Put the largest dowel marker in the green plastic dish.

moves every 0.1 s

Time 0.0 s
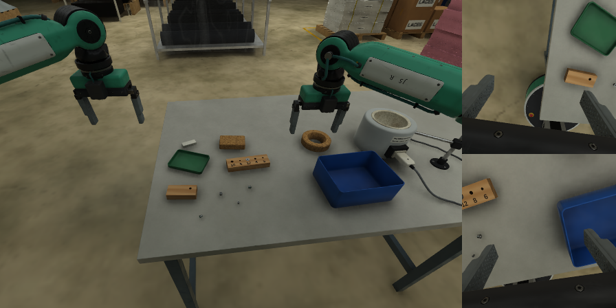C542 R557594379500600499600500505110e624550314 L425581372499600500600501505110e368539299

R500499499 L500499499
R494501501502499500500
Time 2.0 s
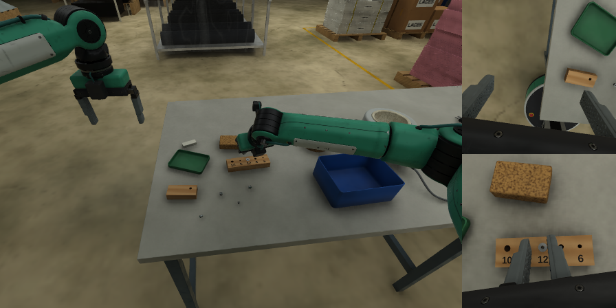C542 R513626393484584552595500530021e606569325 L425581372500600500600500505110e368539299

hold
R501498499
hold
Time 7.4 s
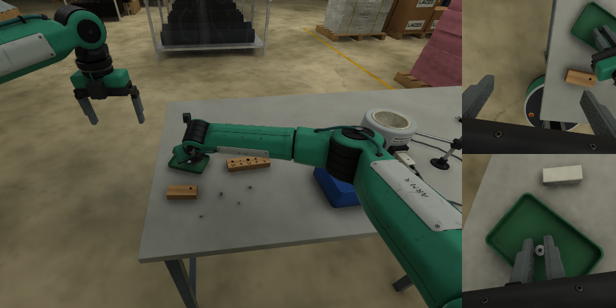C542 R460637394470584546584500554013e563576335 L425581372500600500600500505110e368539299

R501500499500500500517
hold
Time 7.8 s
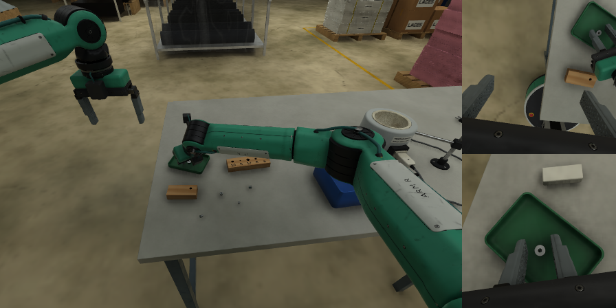C542 R460637394470584546584500554030e563576335 L425581372500600500600500505110e368539299

R501497499
R502490498
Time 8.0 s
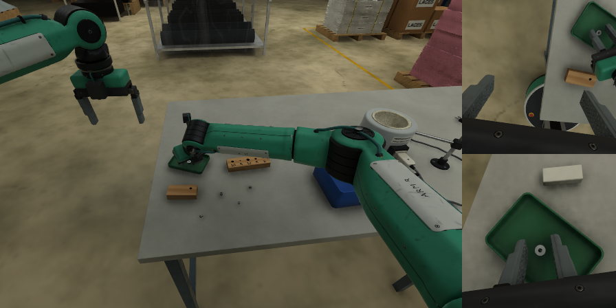C542 R460637393470584546584500554030e563576335 L425581372500600500600500505110e368539299

R503481497500500500510
R505471493
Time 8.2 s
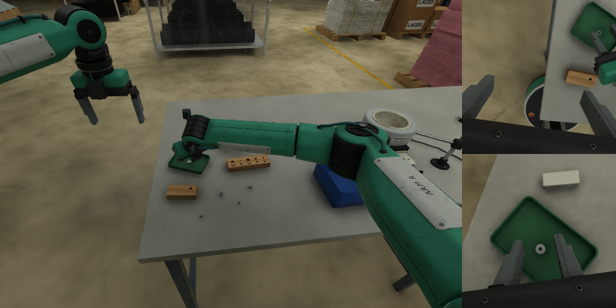C542 R461632393470584546584500554040e564574335 L425581372500600500600500505110e368539299

R508465487500500500515
R512462482
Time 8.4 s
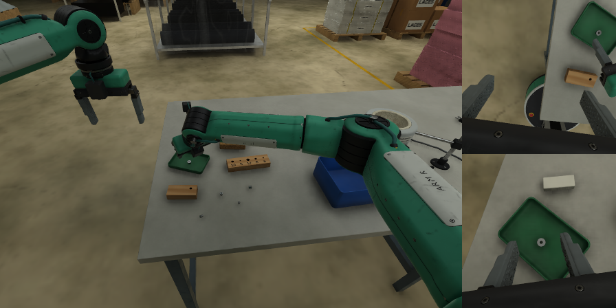C542 R463624390470584546584500554053e567570335 L425581372500600500600500505110e368539299

R514463479500500500507
R513470480
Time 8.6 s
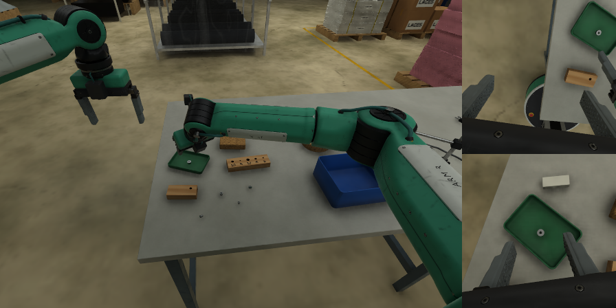C542 R466616385470583546584500554060e571565335 L425581372500600500600500505110e368539299

R510479484
R506489491
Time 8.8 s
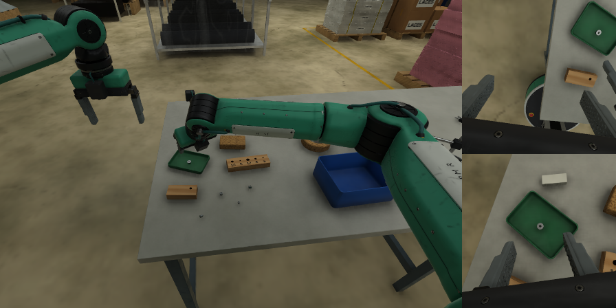C542 R468612383470583546584500554060e574563335 L425581372500600500600500505110e368539299

R502496496
hold
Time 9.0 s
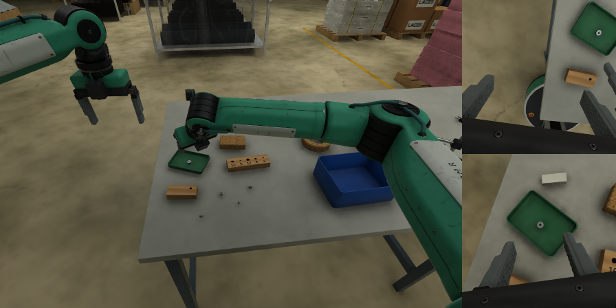C542 R468612382470584546584500554060e575562335 L425581372500600500600500505110e368539299

hold
hold
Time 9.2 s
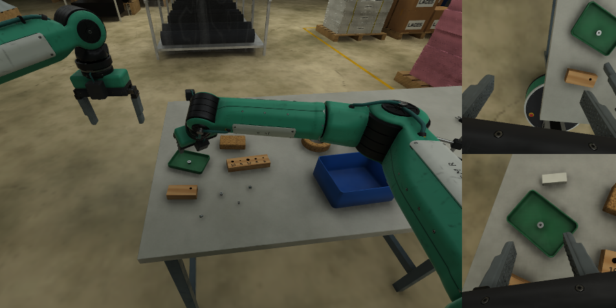C542 R468612382470584546584500554060e575562335 L425581372500600500600500505110e368539299

hold
hold
